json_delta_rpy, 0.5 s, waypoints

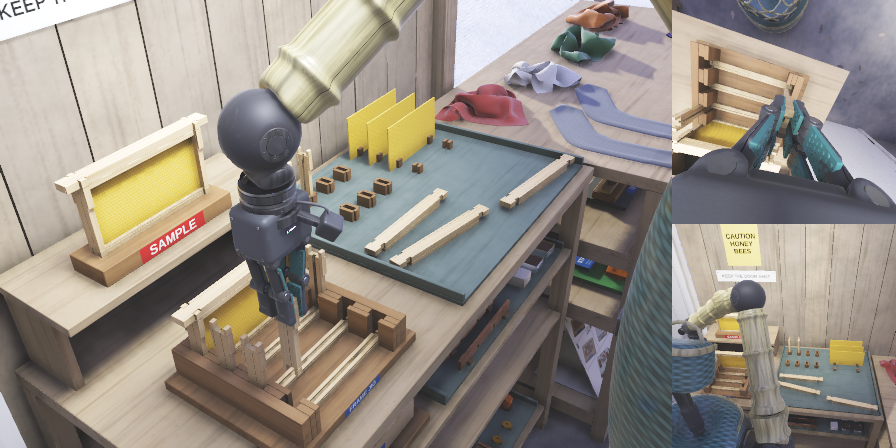R 538 257 1089, 0 -1 -100, -1 100 -1, 10. Base. Camera 83 707 1614, 53 -65 -55, -80 -60 -5

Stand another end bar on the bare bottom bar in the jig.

{"arm": {"position": {"x": -2.5, "y": 13.6, "z": -31.1}, "rotation": {"roll": 0.2, "pitch": 0.3, "yaw": 0.0}, "grip": 0.00}, "base": {"forward": -0.4, "left": 0.0, "turn_left": 0.0}}
